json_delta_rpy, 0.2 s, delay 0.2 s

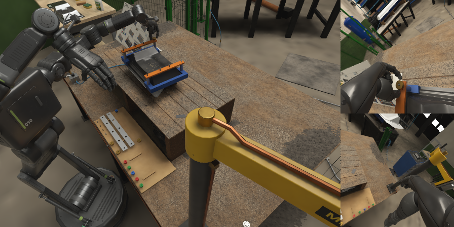R 430 71 639, 0 0 -100, 100 0 0, 96, tips 15 -12 123, 21 106 124, 4 106 125, -13 107 122, -28 104 102. L 292 836 397, 0 0 -100, -13 -99 0, 12, tips 3 -28 125, 27 -65 125, 6 -45 75, -10 -41 66, -22 -40 60. Base. Camera 885 -399 1090, -27 63 -73, 94 33 -5

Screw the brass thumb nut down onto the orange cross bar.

{"left": {"grip": 0.10, "thumb": {"thumb_x": 0.1, "thumb_y": -6.5, "thumb_z": -0.5}, "index": {"index_x": 0.7, "index_y": 6.3, "index_z": -0.5}}}
